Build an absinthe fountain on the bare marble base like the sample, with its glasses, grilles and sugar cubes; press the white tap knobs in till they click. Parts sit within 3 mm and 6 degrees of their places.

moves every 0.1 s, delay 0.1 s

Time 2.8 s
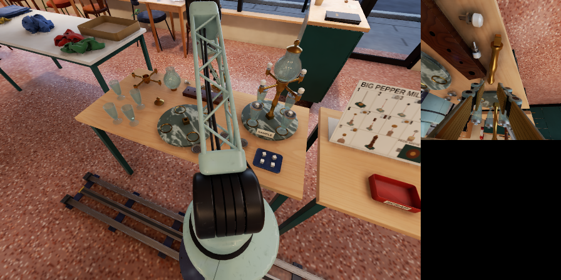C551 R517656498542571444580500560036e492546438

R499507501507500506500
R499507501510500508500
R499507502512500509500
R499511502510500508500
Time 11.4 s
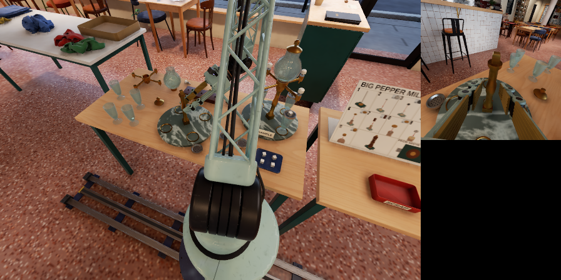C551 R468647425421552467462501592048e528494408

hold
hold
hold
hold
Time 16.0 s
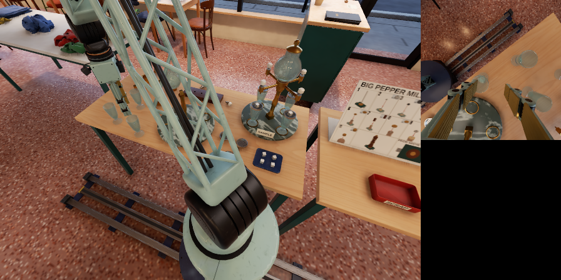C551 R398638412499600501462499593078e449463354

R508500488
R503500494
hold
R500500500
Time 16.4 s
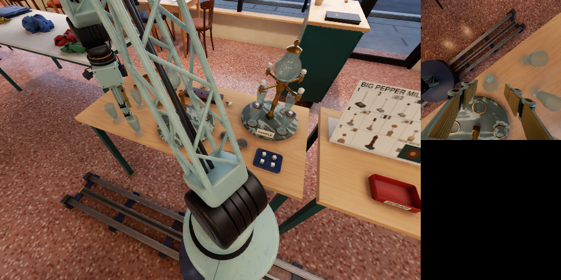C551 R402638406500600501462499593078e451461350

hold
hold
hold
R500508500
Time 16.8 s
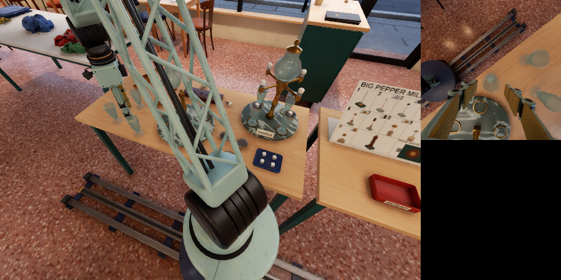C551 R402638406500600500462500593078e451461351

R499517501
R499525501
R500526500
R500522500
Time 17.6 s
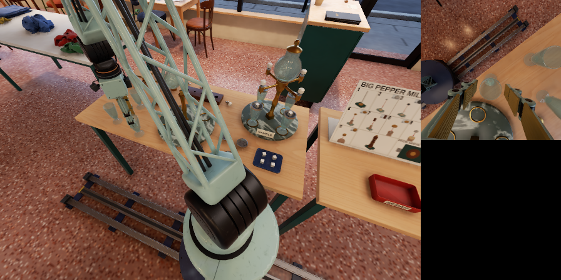C551 R402651407500600500462500593078e444468358

R500501500
hold
R500500500500500501474
hold
hold
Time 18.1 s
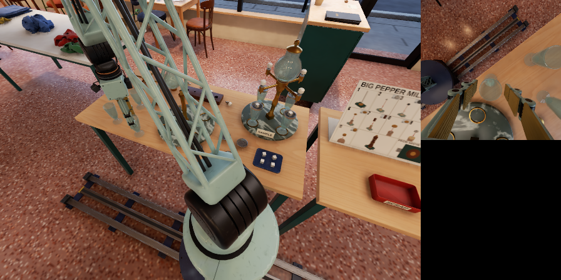C551 R402652407500600500462500593078e444468358

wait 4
R500500500500500500494
hold
hold
hold
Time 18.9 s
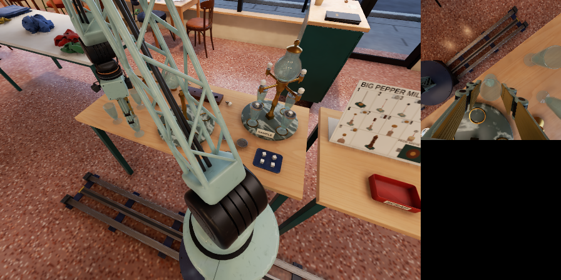C551 R402652407499600500462500593056e444468358

hold
R501491501
R502483504
R508477515
R516479529
R524482543
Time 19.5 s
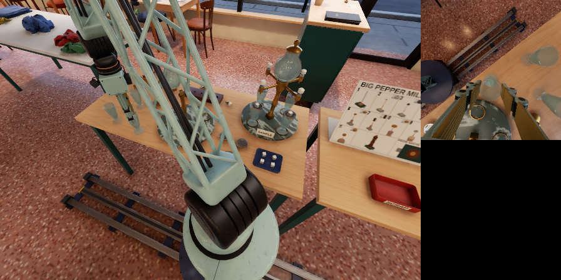C551 R403646409499600501462499593056e448465357

R529483552
R531485556
R532485555
R534485553
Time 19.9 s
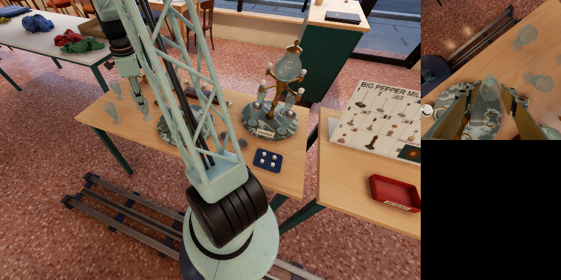C551 R414639429498600498462501593056e457466364

R539483550
R546482542
R552480532
R557480518
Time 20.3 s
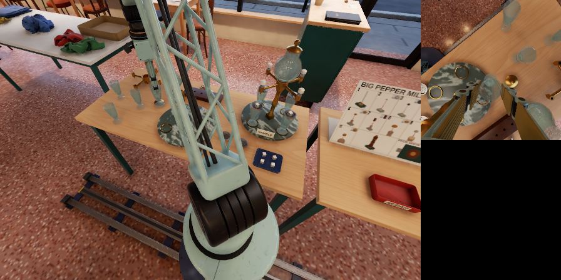C551 R429632449498600498462501592056e467467372

R561480506
R562482492
R561482482
R559486474
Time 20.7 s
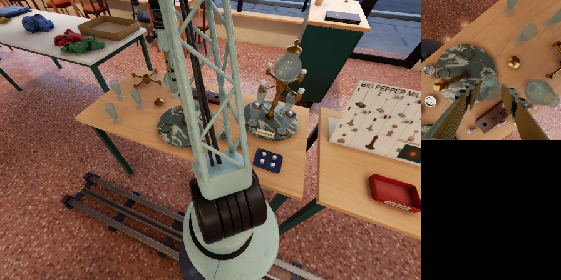C551 R453625453497600500462499593056e482461368

R559491471
R557502470
R553513473
R541528478
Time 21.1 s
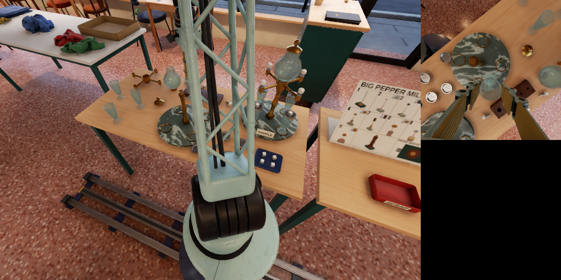C551 R477621442497600501462498593056e495454359

R530538484
R517541491
R508536495
R502524497500500498500
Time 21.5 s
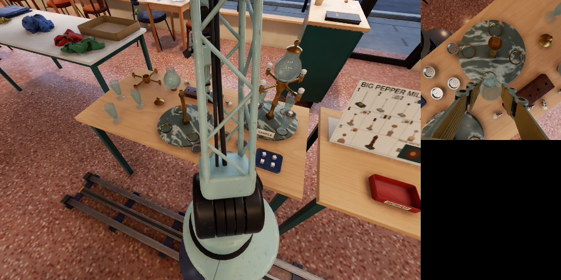C551 R491635436498600500462499593056e500456364

R500515498
R500506499
hold
hold
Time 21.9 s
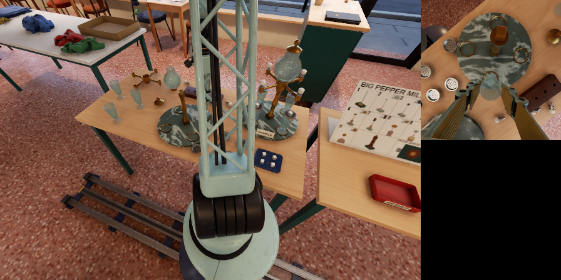C551 R492642435500600500462500593056e499460369

hold
R499508500
R499515500
R499516500
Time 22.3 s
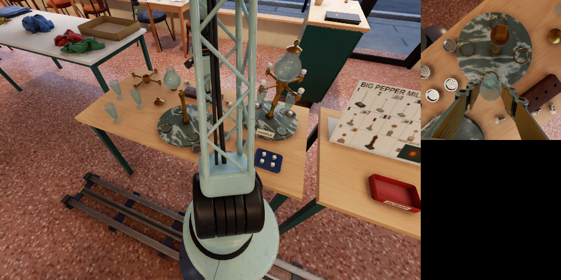C551 R491644435500600500462500593056e499460370

R500510499
hold
R500501500
hold
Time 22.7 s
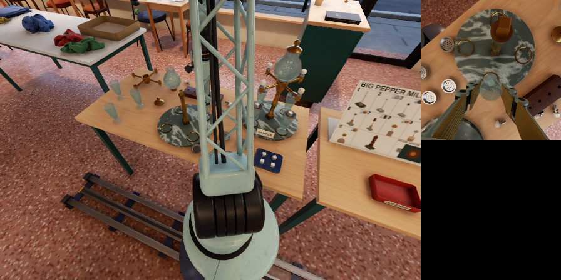C551 R491648435500600500462500593056e498462373

hold
R500501500500500500514
hold
hold
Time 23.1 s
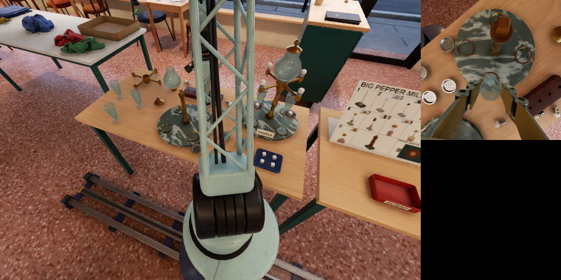C551 R491648435500600500462500593057e498462374

hold
hold
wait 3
R500490500
R499481501
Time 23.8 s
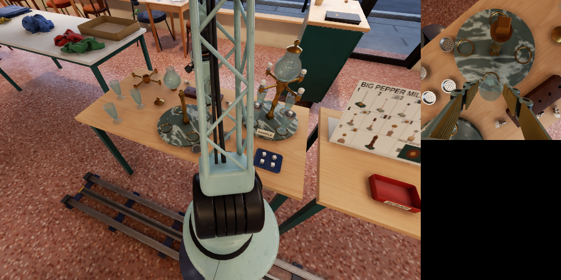C551 R491648435500600500462500593070e498462374

R497475503
R492478508500500500508
R480482519
R467487530
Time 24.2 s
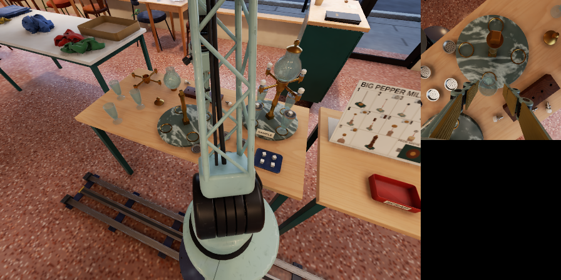C551 R489638437500600501462499593071e498459368

R458493539
R453494542
R451495543
R448496540
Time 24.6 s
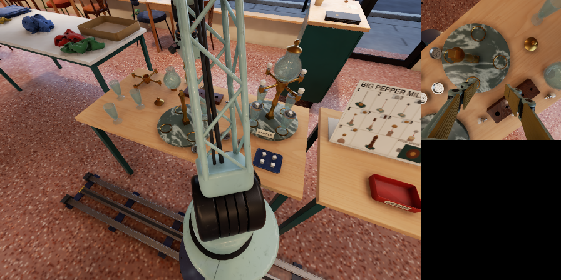C551 R472634452501600499462501593078e490463373

R444498534
R441499526
R438501519
R436503513
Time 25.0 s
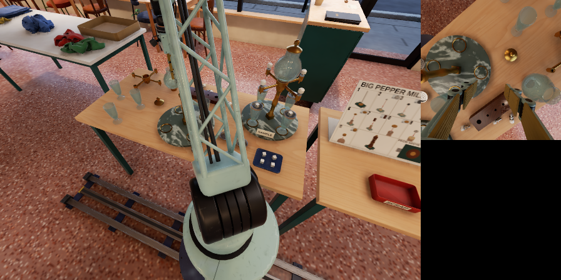C551 R449633465501600499462502593078e478470381

R434504506
R434504502
R435505497
R436506495
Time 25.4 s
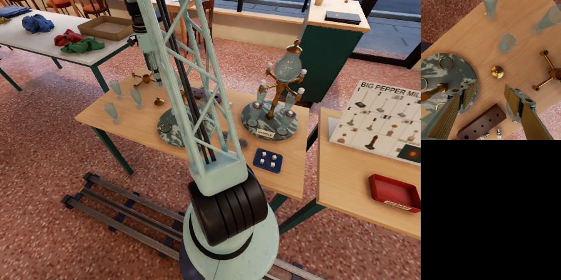C551 R423634468502600499462501593078e463477383

R439506492
R444507491
R454506491
R464505493
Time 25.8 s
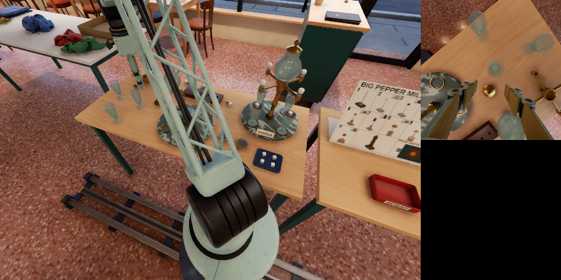C551 R399637464502600500462501593078e449482383

R475503495
R485502497
R493501498
hold
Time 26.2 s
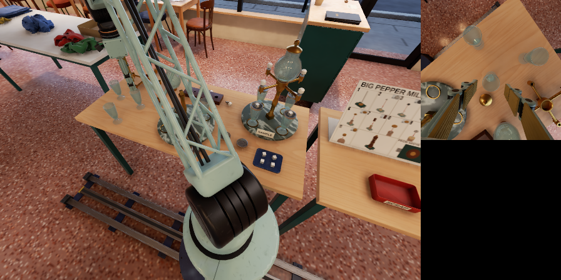C551 R390638462501600500462500593078e443485382

hold
hold
R500508500
R500517500
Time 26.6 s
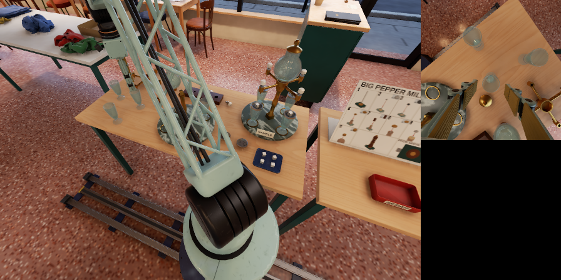C551 R389638462500600500462500593078e443485382

R500525500
R500526500
R500522500
R500517500
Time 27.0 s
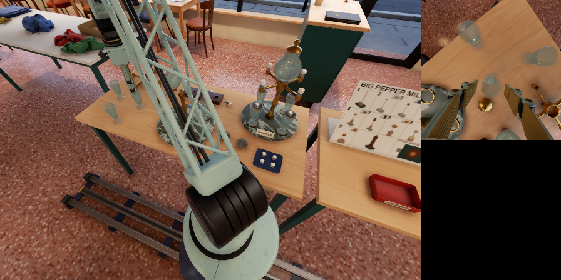C551 R389647462500600500462500593078e441489385

R500511500
R500508500
hold
hold
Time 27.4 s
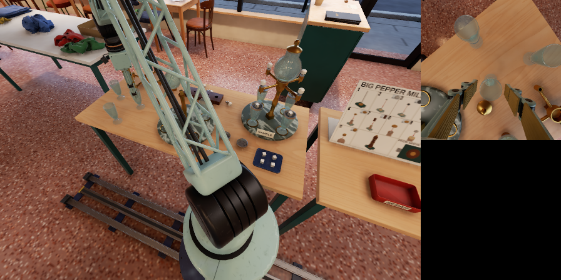C551 R389652462500600500462500593078e440491387

hold
R500500500500500500474
hold
hold
hold
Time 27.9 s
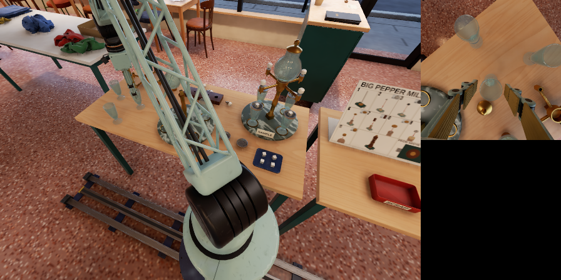C551 R389652462500600500462500593073e440491387

hold
hold
hold
R500500500500500500494
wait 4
R500491499
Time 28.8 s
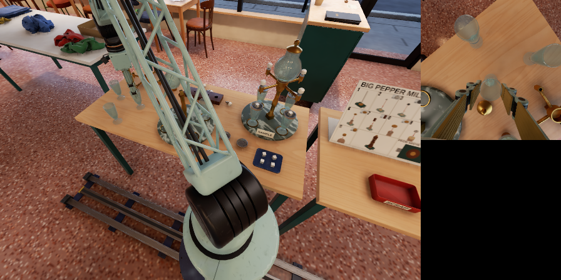C551 R389652462500600500462500593056e440492387

R502483496
R508477484
R514479471
R521479457
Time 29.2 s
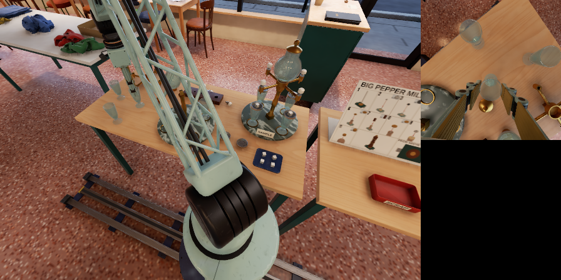C551 R391647460500600500462500593056e442487384

R526481448
R528483444
R529483444
R532482445
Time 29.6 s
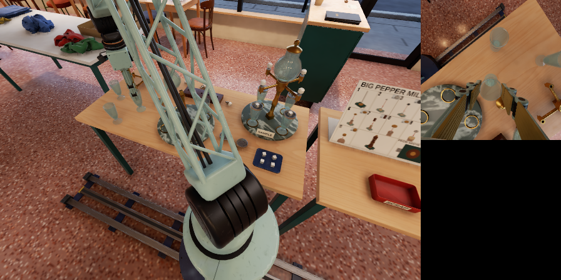C551 R400639440498600503462497593056e450472369

R535482448
R540482452
R545482456
R550482462
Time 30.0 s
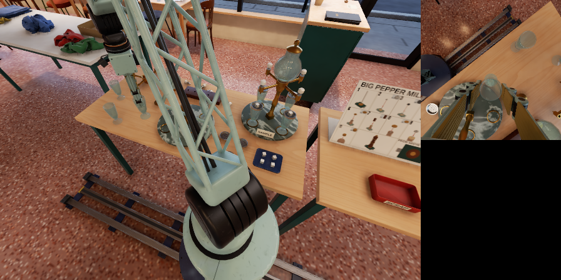C551 R415632419498600503462497593056e460459353

R554482469
R558482476
R561483481
R563485485
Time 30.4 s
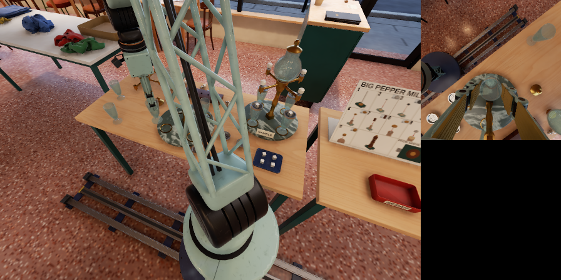C551 R436625405498600502462498593056e476449340

R563490488
R561500490
R556512491
R545528493
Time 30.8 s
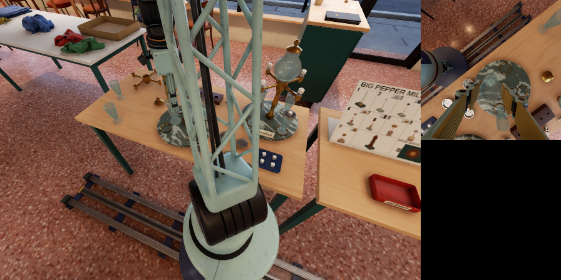C551 R461621400497600501462498593056e490444332

R532538495
R519541498
R509535499
R503525501
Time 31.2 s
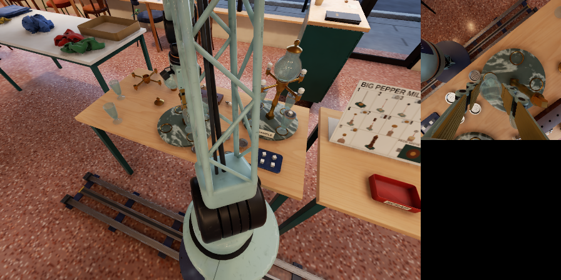C551 R475634397499600500462500593056e492447342

R500515501
hold
R500501500
hold
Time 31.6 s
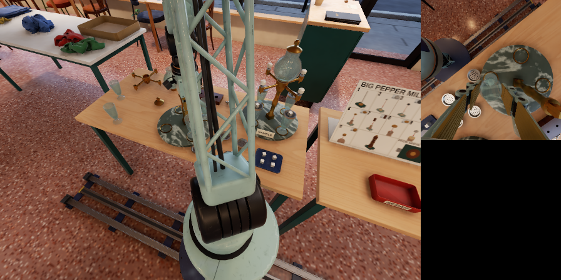C551 R476642397500600500462500593056e490450349

hold
R500508500
R500515500
R500517501
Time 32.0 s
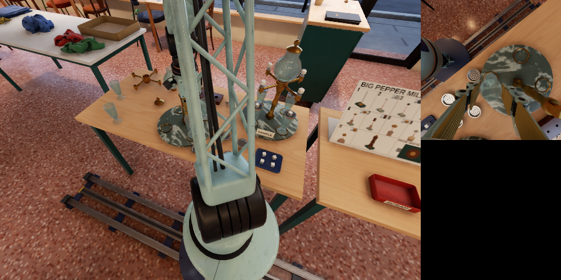C551 R476643397500600500462500593056e489451351

R500510500
R500504500
hold
hold
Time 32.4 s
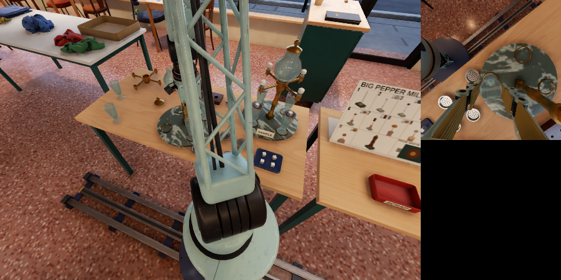C551 R476648397500600500462500593056e488453356

R500500500
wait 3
R500500500500500500514
hold
hold
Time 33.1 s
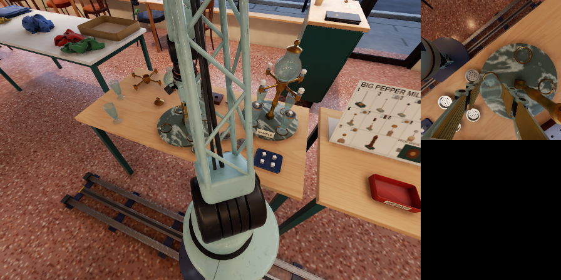C551 R476648397500600500462500593064e488453356

hold
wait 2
R500490500
R500478500500500500508
R500460500
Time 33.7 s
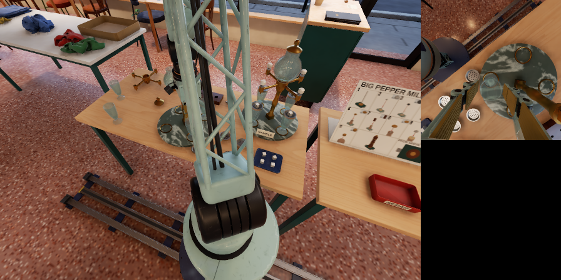C551 R476647397500600500462500593070e488453354

R499449500
R494443502
R486447504
R472462509
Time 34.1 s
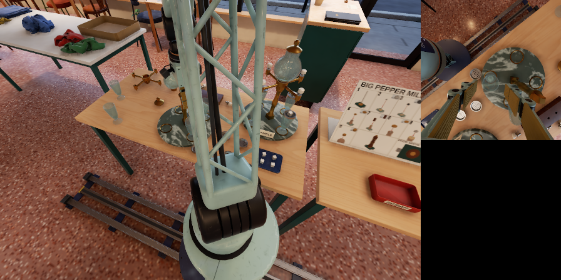C551 R475627398500600501462499593078e493444335

R458478512
R445496517
R438507519499500501500
R435514520
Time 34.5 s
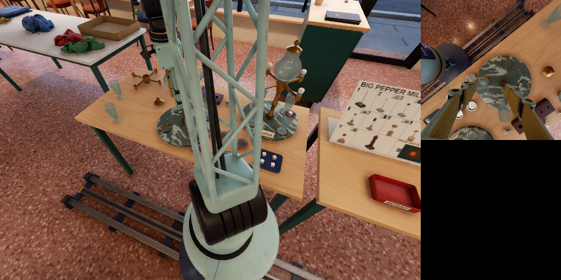C551 R460616402501600500462500593078e489443330

R434516520
R434515519
R435515519
R435515519
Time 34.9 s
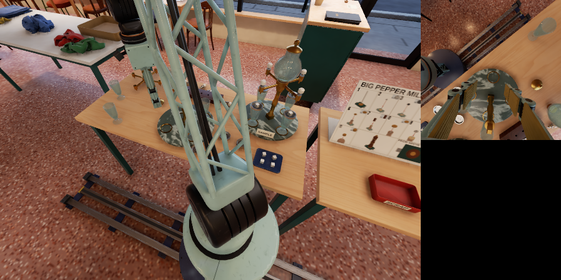C551 R434622410502600499463501593078e473450342

R434516519
R434516519
R434516519
R434516520
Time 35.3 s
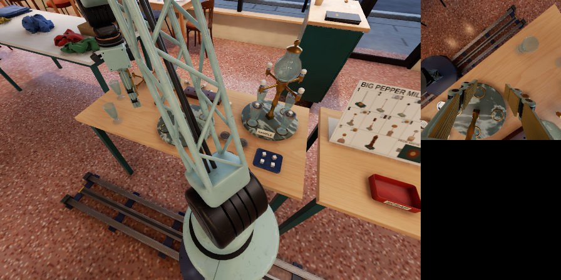C551 R408628417502600499463502593078e457459352

R435516519
R438515518
R441514517
R451512515
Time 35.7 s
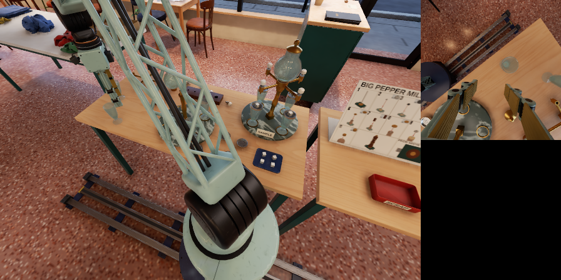C551 R382633425502600499463502593078e440471360

R461510512
R474507508
R483504505
R491502502
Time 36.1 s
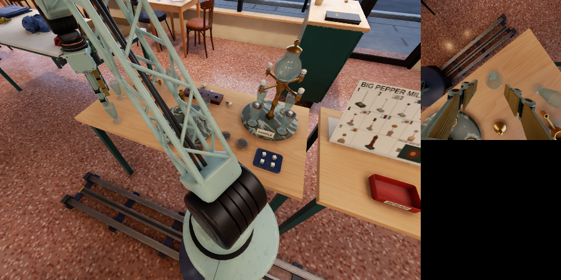C551 R366637430502600499462502593078e430480364

hold
hold
hold
R501509501
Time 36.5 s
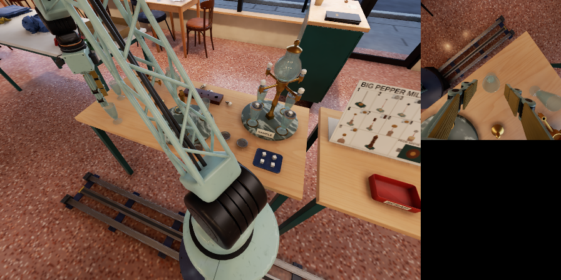C551 R364638430500600500462500593078e429480364

R500518501
R500525501
R500525501
R500522501
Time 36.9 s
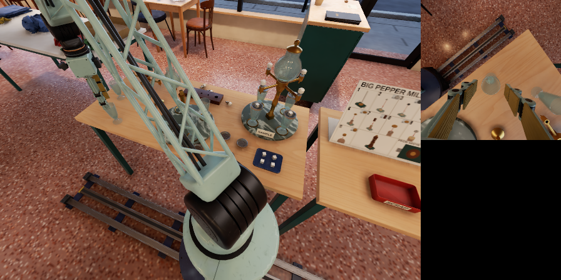C551 R364644430500600500462500593078e428483367

R500517501
R500511499
R500508499
hold
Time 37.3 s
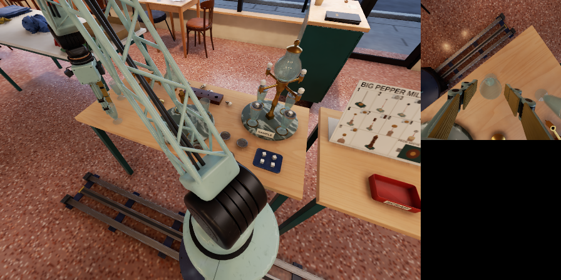C551 R364651431500600500462500593078e425486369

R500501500
hold
R500500500500500500474
hold
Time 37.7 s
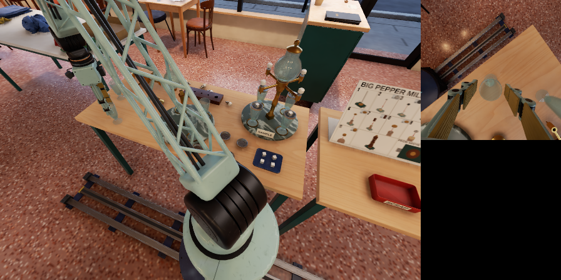C551 R364652431500600500462500593078e425487369

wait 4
R500500500500500500494
hold
hold
hold
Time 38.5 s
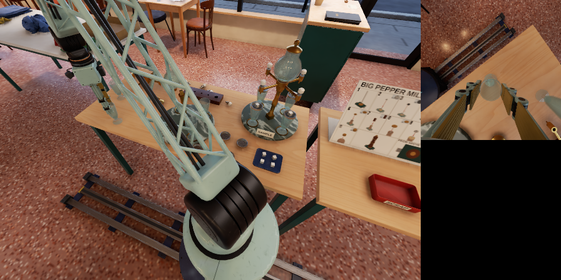C551 R364652431500600500462500593056e425487369

hold
R501492501
R504484501
R516479503
R530482506
R546486510
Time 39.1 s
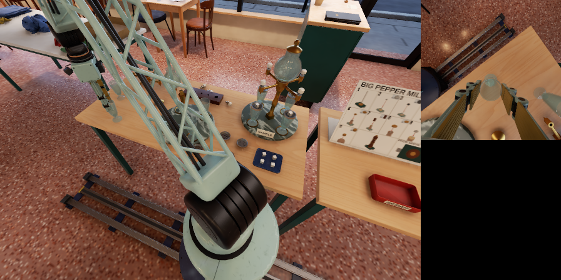C551 R366647431500600500462500593056e428484368

R556489513
R561491514
R562491514
R563492514
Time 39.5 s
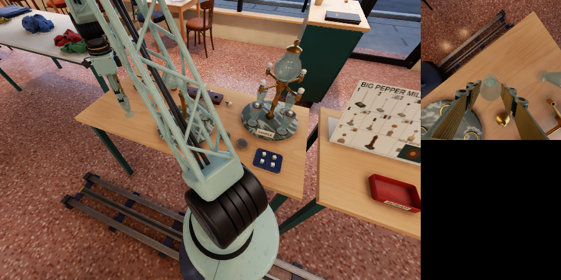C551 R387642436498600500462499593056e442476369

R563494513
R563495513
R562497514
R562497514
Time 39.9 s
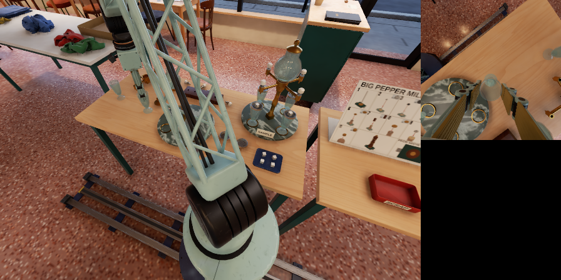C551 R413640441498600500462499593056e457470371

R562499513
R559499513
R554500512
R545501510
